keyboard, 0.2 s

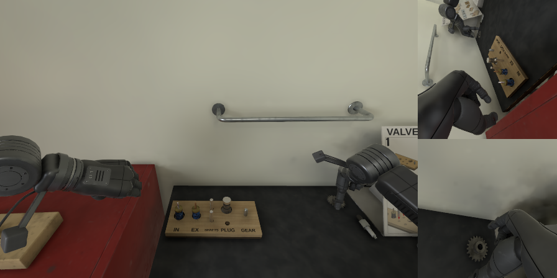R 403 455 452, 2 100 3, 52 -3 85, 63, tips 15 -8 124, 16 98 126, 6 44 74, -10 40 66, -21 39 60. L -201 333 338, -4 82 57, -100 0 -6, 9, tips 15 -30 124, 15 -64 126, 7 -44 74, -10 -40 66, -21 -39 60. Base. Head 9 20. Camera 501, -1 48 88, 100 2 0

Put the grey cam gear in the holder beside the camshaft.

R> d1 f2 x3 thumb 0 2 0 index 0 -2 0 L> x1
